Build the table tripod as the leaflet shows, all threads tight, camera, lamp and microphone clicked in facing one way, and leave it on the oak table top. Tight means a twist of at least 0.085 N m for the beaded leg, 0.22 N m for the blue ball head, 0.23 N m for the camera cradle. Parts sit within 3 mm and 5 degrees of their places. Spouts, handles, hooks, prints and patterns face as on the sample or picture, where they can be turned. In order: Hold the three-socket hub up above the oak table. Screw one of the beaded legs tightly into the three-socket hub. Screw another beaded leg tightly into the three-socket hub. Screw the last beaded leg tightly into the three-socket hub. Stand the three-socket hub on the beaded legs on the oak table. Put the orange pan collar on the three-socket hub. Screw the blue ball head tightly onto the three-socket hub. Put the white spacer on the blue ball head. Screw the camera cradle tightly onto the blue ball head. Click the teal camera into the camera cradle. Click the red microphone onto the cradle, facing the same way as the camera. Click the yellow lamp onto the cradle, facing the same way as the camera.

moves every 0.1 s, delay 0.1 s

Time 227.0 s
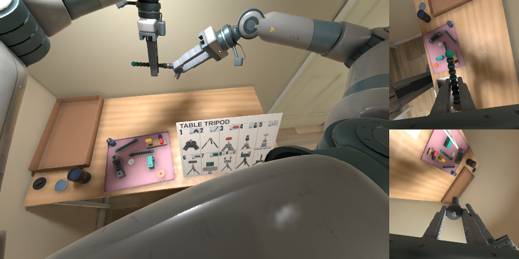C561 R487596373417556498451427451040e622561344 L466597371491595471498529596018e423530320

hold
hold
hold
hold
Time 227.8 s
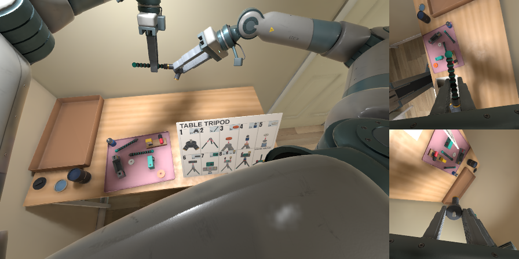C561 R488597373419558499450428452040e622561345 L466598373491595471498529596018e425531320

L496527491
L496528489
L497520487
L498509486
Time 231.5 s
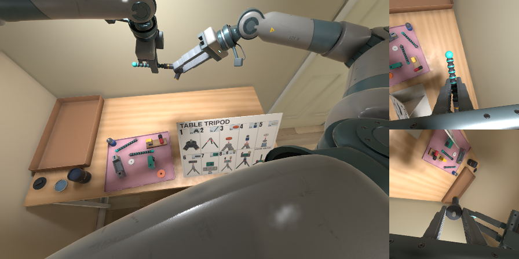C561 R488596373418557499451429450040e623561344 L466598375491594533502467595013e400520310

L500499498502501499500
hold
hold
L499498498501501499517
hold
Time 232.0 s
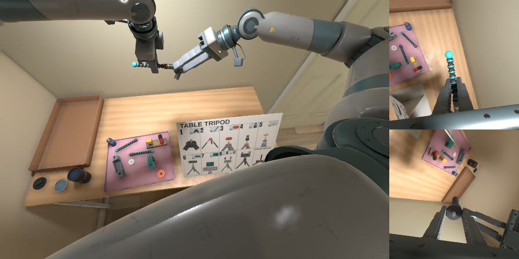C561 R488596373418557499451429450040e623561344 L466598375491594533502467594014e399520310

hold
L499499499501500500500
hold
hold
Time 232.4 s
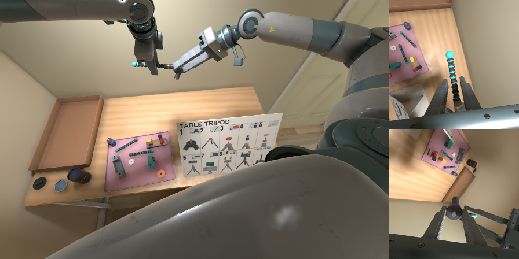C561 R488597373418557499450428452040e623561344 L466598375492594534503466594030e399520309

L500499498
hold
hold
L500493496
L500486493
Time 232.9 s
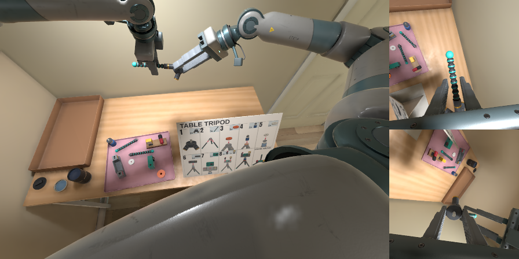C561 R488597373418557499450428452040e623561344 L466597375492594534503466594030e399520309

L501475488500501501500
L501468483499504501500
R500498498496502500500 L498475478498512504500
R500498498491505500500 L492491475496521506500e489491491
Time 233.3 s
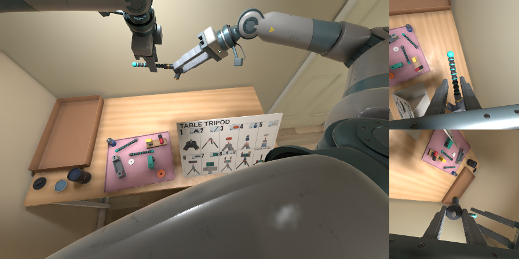C561 R488597373418557499450428452040e623561344 L466589371492594534507467594030e397515307

R499499498480511499500 L485519472493532510500
R498499498470516499500 L480540472491541512500
R498499497461521498500 L476557472490547513500
R498499497456524498500 L475564472490550513500e477533495
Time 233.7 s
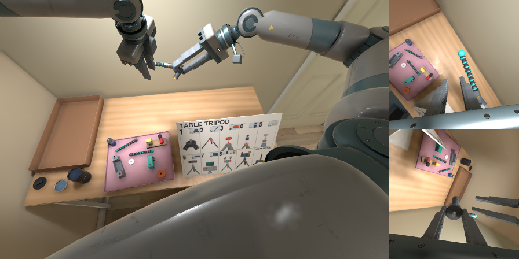C561 R488597373418557495445419481040e622561345 L461598363493595529546477586030e391519305

R499498497453526497500 L475566471490551512500
R500498496451527496500e496495504 L475566470490552512500
R500498496450527495500e494496505 L475566470491552511500
R499498496450527494500e495495505 L475566470491552510500
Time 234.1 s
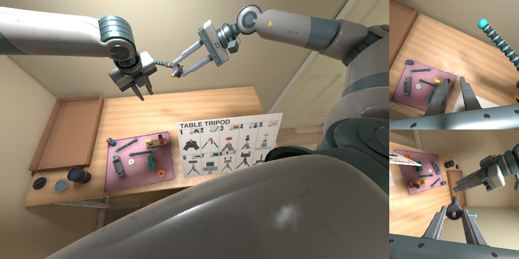C561 R488596373418556489445427540040e621560346 L453620354495597523587494549030e384529303

R499499497450526494500e494496505 L474566471491553509500
R499499497450526493500 L475567471491553508500
R499499497450526492500 L474566471492553507500
R499498497451525491500e496498504 L475567471492553506500e489531493
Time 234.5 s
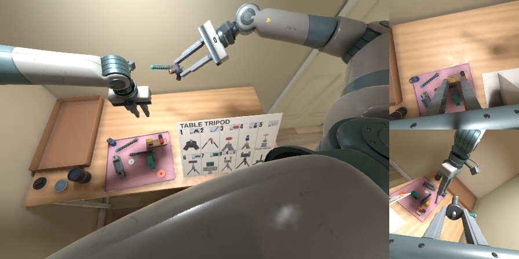C561 R488597372418554482459465584040e620559347 L445641346497599516600504494030e379540300

R499498497451525490500 L474566471492553506500
R500498496451525489500 L475566471492554505500
R500498497453523489500 L475566472493554504500
R500498497457521490500e493493506 L475566471493554503500e490542488
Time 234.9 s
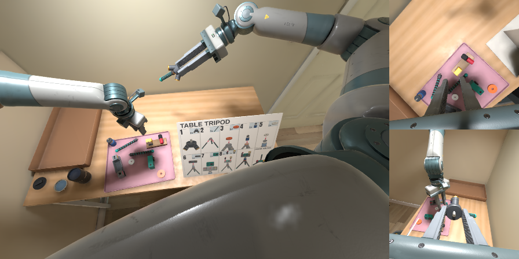C561 R488596372418551476484519597040e619557348 L438662338498600508579507440030e376549298

R499498497466516492500 L475565472494553501500e488550483
R499498498476512494500 L475563473494551501500e488553480
R499498497486507496500 L479556476495543500500e489549479
L483547481497534500500e494542483
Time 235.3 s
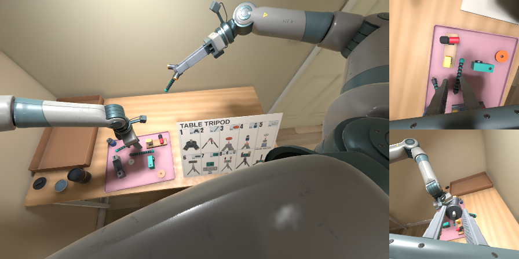C561 R488596371418549473500549587040e618555349 L430682330500600502536502407030e372564292

L490532487498522500500e498530489
R500499499 L494520493499513500500e500518494
Le502509499
L499504498
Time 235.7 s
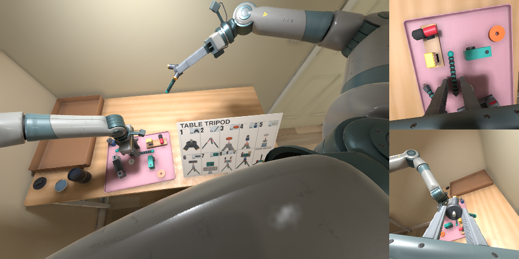C561 R488596372418549472502551586040e618555349 L427691327500600500517500401030e371572290

hold
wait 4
L500499499
R500498498 L500499500
hold
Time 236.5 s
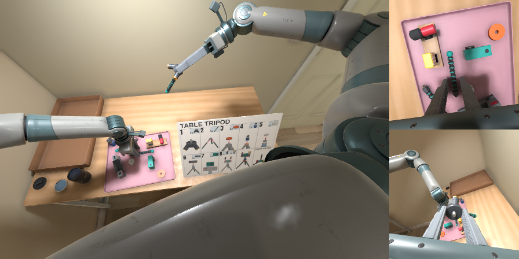C561 R488596372418549472502551586040e618555349 L427691327500600500516500401030e372572290

hold
hold
L500504499
L500509499
L500516499
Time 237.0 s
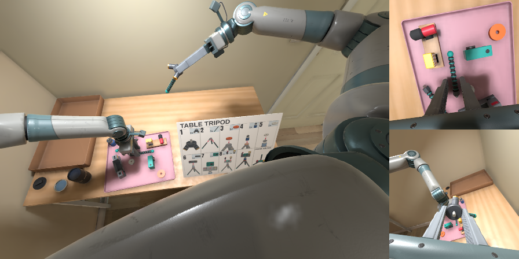C561 R488596372418549472502551586040e618555349 L427692327500600500516500401030e372572290

L500519499
L500517499
L500512498
L500506499
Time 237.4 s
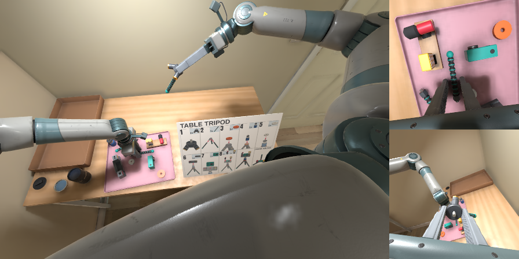C561 R488596372418549472502551586040e618555349 L428698327500600500516500401030e374576290

hold
hold
hold
hold
L500499499500500500477
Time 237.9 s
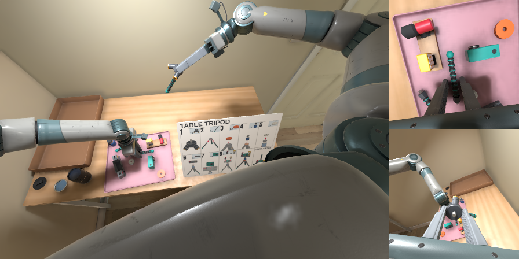C561 R488596372418549472502551586040e618555349 L428699327500600500516500401030e374577290

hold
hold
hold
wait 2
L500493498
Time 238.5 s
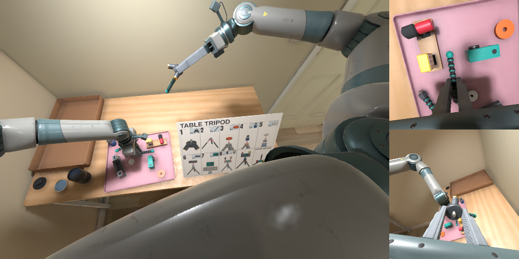C561 R488596372418549472502551586040e618555349 L428699327500600500516500401013e374577290

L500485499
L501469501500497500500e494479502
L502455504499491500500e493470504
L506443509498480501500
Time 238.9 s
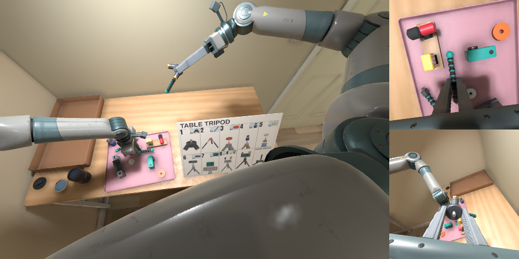C561 R488596371418549472502551586040e618555349 L428692328500600500519500402014e372572290

L511437515497469502500
L515435522496457503500
L519435528496449504500e515469521
L520435531495444505500e520469524
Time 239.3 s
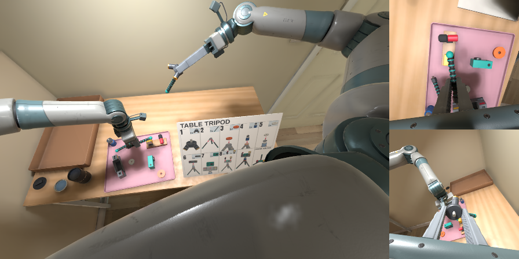C561 R488596372418549472502551586040e618555349 L432672334498600496556498417013e373562294

L522435532496442505500e523468525
L522434531496442506500e527468526
L522434531496442508500e529469525
L522434531496442509500e533466526
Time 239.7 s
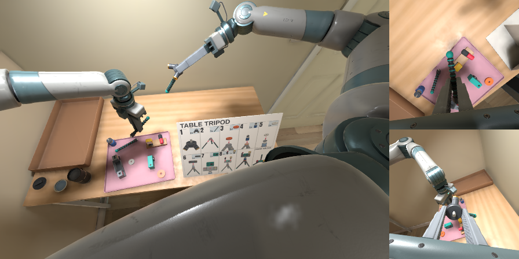C561 R488596371418549472502551586040e618555349 L439651345496599490594500466013e381551302

Re497500502 L522435531497441510500e536466525
L521435531498441511500e538465524
L521435532498442512500e542463523
L522435532499442512500
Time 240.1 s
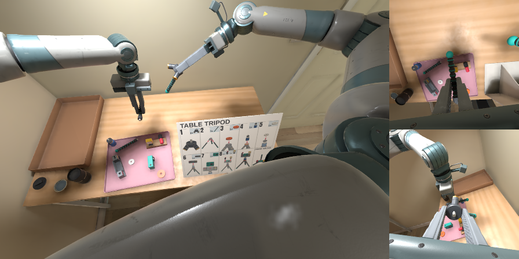C561 R488596371418549472502551586040e618555349 L446631355493598483595512529013e392540309

L522434532499442513500
L522434531499442514500
L521435531499443515500e557468518
L522438529500446515500
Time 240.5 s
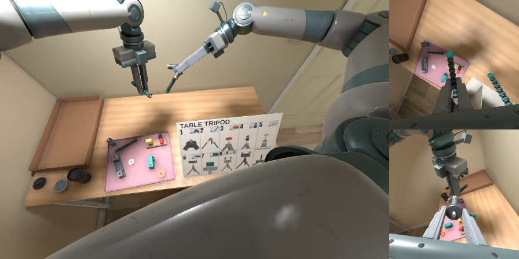C561 R488596371418549472502551586040e618555349 L453611365492597476557524578013e407529315

L522443526500451515500
L521455520501461513500
L519468513501472510500
L515482506501484506500
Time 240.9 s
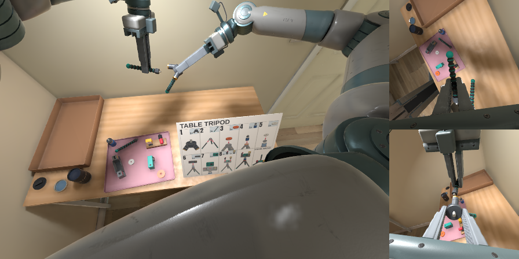C561 R487596371418549472502551586040e618555349 L459596373490595472512529595013e423522318

L510491502
hold
L502499498500499500500
hold
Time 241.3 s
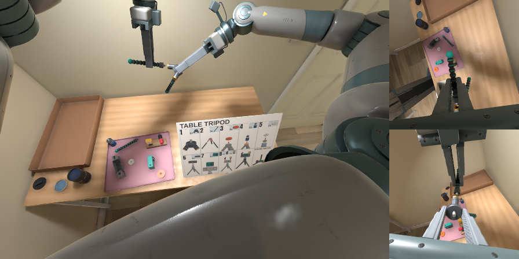C561 R487596371418549472502551586040e618555349 L462594374489595472504529596013e427521319

hold
hold
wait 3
L498499497
hold
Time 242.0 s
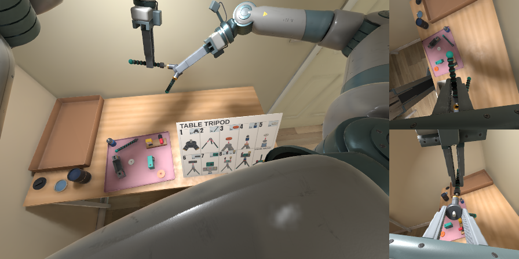C561 R487596371418549472502551586040e618555349 L462594374489595471504529596013e427522319

hold
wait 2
L501498497
L502499496
L504499496
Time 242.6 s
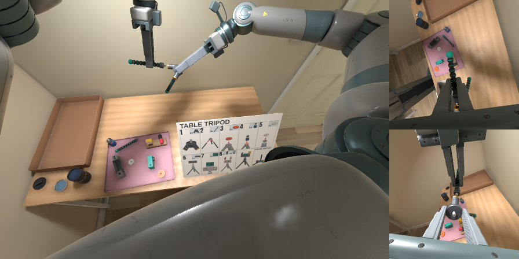C561 R487596371418549472502551586040e618555349 L462594374489595471504529596013e427521319

L506499496
L507499497
L507499497
L506499497504501499500
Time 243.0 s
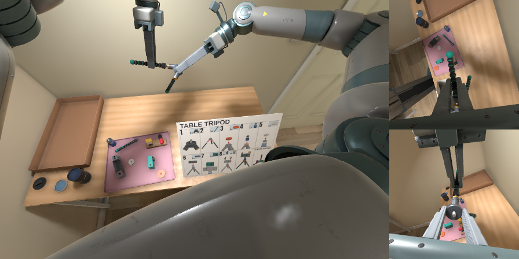C561 R487596371418549472502551586040e618555349 L465594373489595471504529596013e428522319

L503500498509501499500
L501499499518502498500e469476487
L500499499525502498500
L500498498525503497500
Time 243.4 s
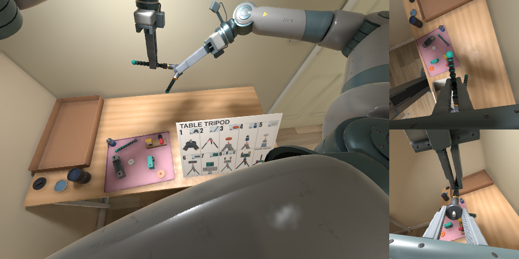C561 R488596371417549472501551586040e618555349 L465594374490599487506514599013e420515315

L501498497521502497500
hold
hold
hold
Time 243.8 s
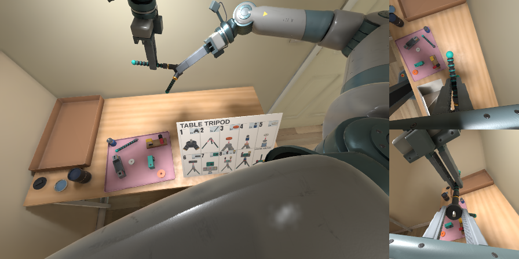C560 R488596371418550472502551586040e618555349 L466594374492600505507495600013e412510312

hold
hold
hold
L500498497501501500510
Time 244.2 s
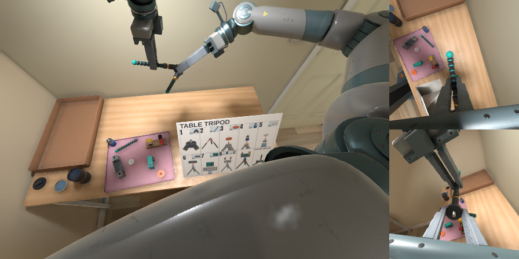C561 R488596371418550472502551586040e618554349 L465594374492600505508495600013e411509311

L500499497500501500505
L500499498500500500500
hold
hold
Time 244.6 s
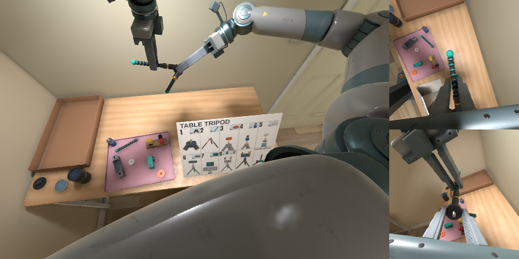C561 R488596371418549472502551586040e618555349 L466594374492599506508495600018e411509311

hold
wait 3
L499500501
L499505504
L497522505
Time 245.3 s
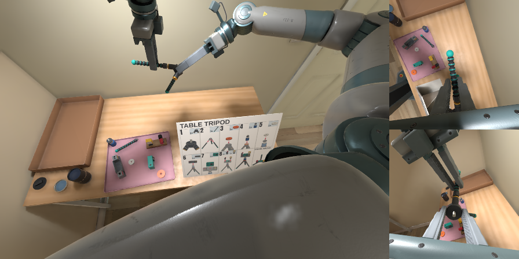C561 R488596371418550472502551586040e618555349 L466594374492600505508495600018e412510312

L496541504
L494554503
L494555502501500500500e501533510
L495541496
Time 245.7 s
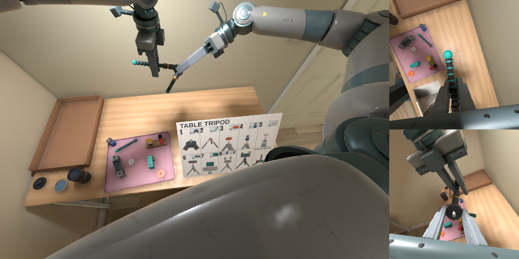C561 R488597372418550473503551586040e618554349 L465608376492600505508495600018e411518314

L497521491
L499491489
L502467490
L503450492
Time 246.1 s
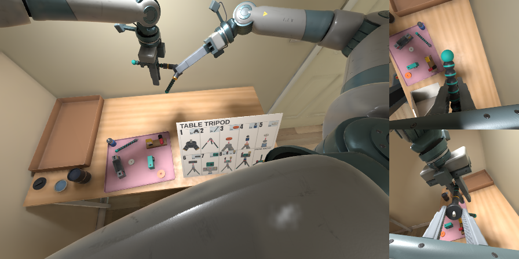C561 R487596371417549472500551586040e618555349 L464611374492599506508495600018e410518314

L504446494
L503459498
L501475501e506488498
Le505496500
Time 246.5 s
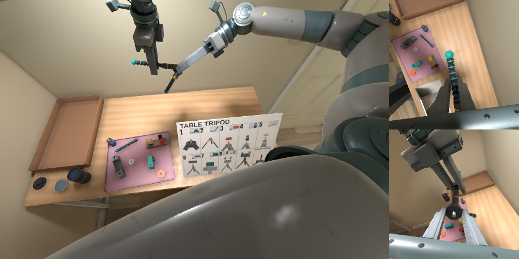C561 R487596371417549472501551586040e618555349 L466597373492599506508495600018e410512312

L499495501
hold
hold
hold
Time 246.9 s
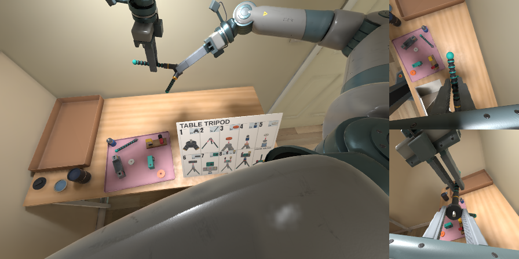C561 R488596371418550472502551586040e618554349 L465596374492599506508495600018e411510311

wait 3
L500499499
hold
hold
L500499498
hold
hold
L500502500
L499505502
L499512503
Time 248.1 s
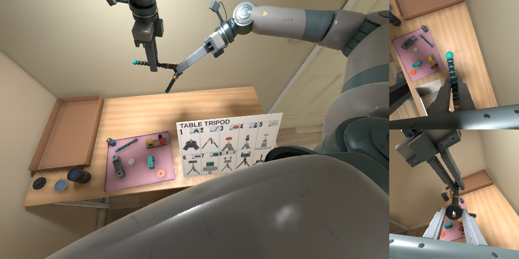C561 R488596371418550472502551586040e618554349 L466596374492599506508495600018e412511312

L498516501
L497515495
L497508490499500500500
L498496488490499501500
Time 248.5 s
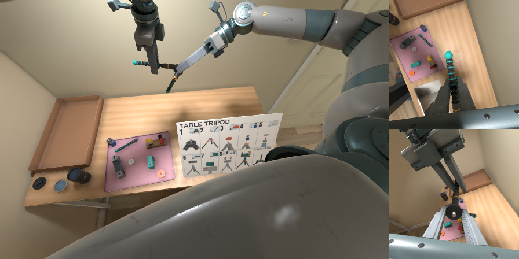C561 R488596371418550473502551586040e618554349 L465601375492599506508495600018e411514312

L499485488480498501500
L501484492473498502500
L502488496471498502500
L502494497477498501500
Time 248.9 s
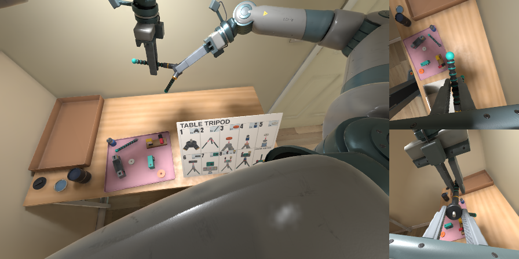C561 R488596371418549472501551586040e618555349 L465598373490598486506515599018e421519317

hold
hold
L498498496
hold
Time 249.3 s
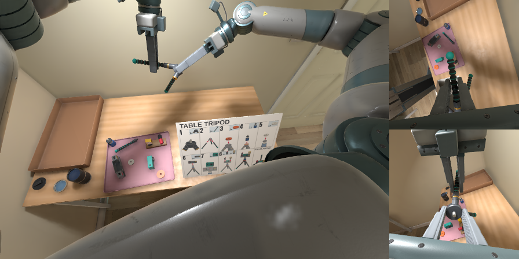C561 R487596371418549472502551586039e617554349 L465597372490595470504531595018e427523319

hold
L500499499500500500492
hold
L500499499
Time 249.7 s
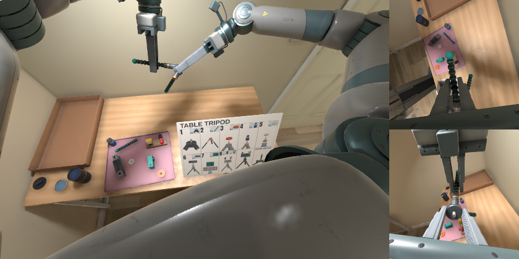C561 R488596371418549472502551586039e618554349 L465597372490595470504531595013e428523319

L499499498
L499499498500500500496
hold
hold
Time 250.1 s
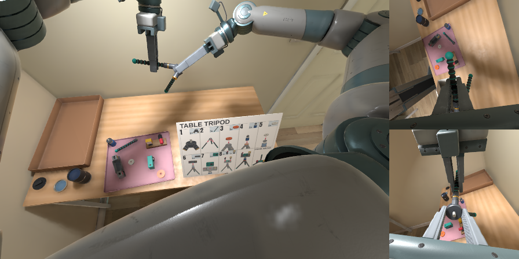C561 R487596371418549472502551586039e618554349 L465597372490595470504531595013e428523319

hold
L500500499504500500500
L499500499509501500500e487488495
L499500501517502499500
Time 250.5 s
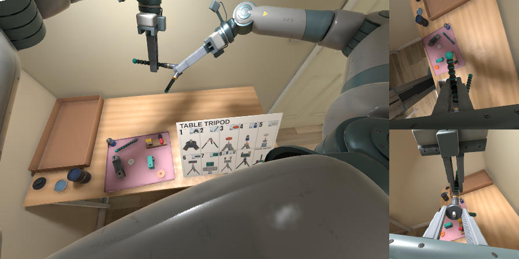C561 R488596371418549472502551586039e618554349 L465597372490596472505528596013e426522319

L498500502524503498500
L499500503529503498500
L499499504531503498500
L500498505532504498500
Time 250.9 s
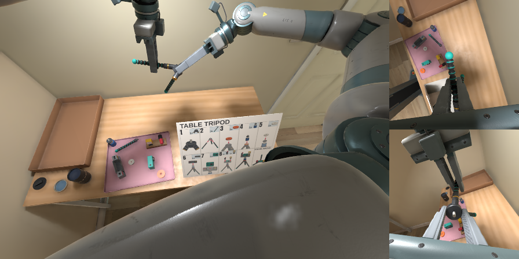C561 R487596371418550472502550586039e618555349 L465598374491600500508501600014e414513313

L501498505531504497500e469476479
L502497504527504497500
L501497501520503497500
L501498500513502498504
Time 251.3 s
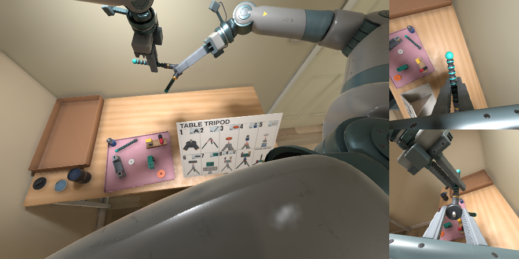C561 R488596371418550473502550587039e618554349 L466597376494596529511472595014e405506307

hold
hold
hold
hold
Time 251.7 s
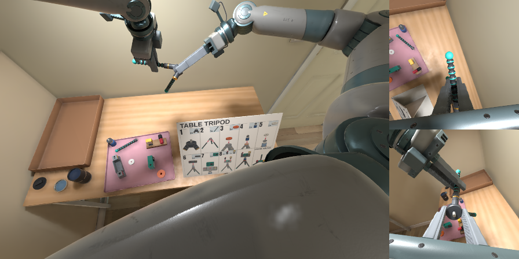C561 R488596371418550473502550587039e618554349 L466597376495594533511467594013e404505306

L500498498
hold
hold
L499498498501501500517
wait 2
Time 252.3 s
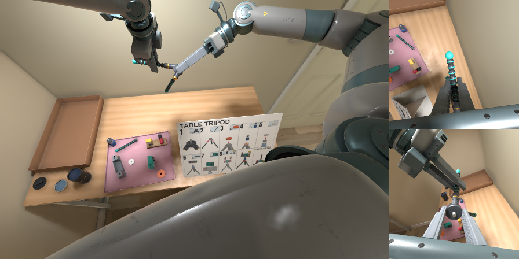C561 R488596371418550473502551586039e618555349 L466597376495594534511467594030e404505306

hold
hold
hold
L500493496
L500486494
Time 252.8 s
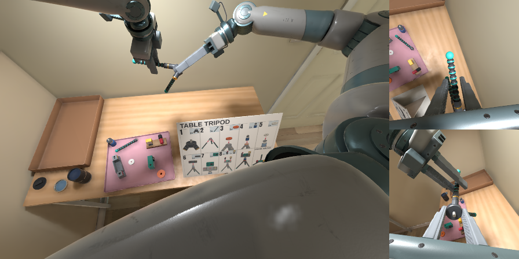C561 R488596371418549472502551586039e618555349 L466597376495594534512467594030e404504306

L500474488
R499498498499500500500 L499467483500499499500
R499498498496502499500 L494474478499497499500
R499498498491504498500 L487491477498495498500e486492489
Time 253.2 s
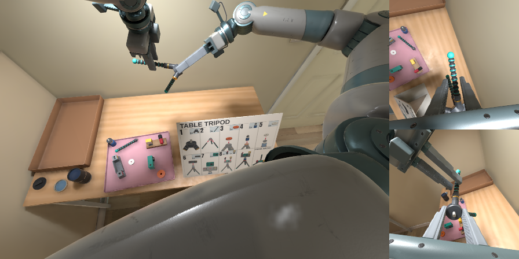C561 R487596371418549472502552585039e618555349 L466589372495594534511467594030e401500303

R499499498482508496500 L478518478496492497500e481507494
R499499498473512495500 L471542479495491496500e477521498
R499499498464516493500 L467558479494489495500e474533501
R499498498457518491500 L465564480494489496500e473538501
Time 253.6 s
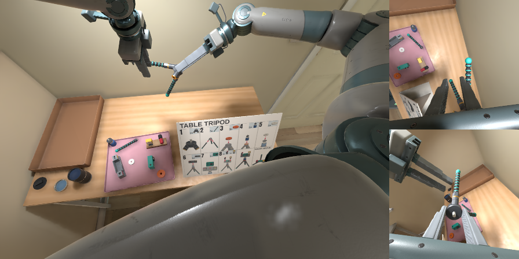C561 R487596371417546469514571569039e617555350 L458598366496595529501471596030e395503301

R499498497453518489500 L465566479494488496500e474540501
R499497497452518488500 L465566479494488496500e475541500
R500498496451517488500 L465567478494488496500
R500498497451517487500 L465567479494488496500
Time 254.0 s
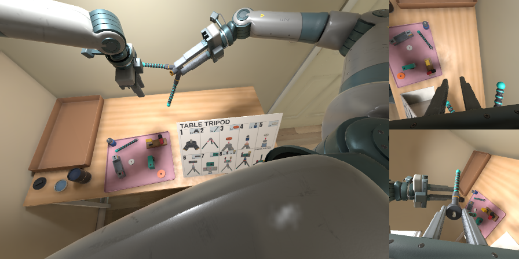C561 R487596371415539464533592521039e616554350 L447619360497597522487477597030e387515301

R500498497451516486500 L465567479495488497500
R499498498451515485500 L465566480495488497500e472559492
R499497497451513485500 L465566479494488497500e472563489
R499497497450512485500 L464566479494488497500e471570484
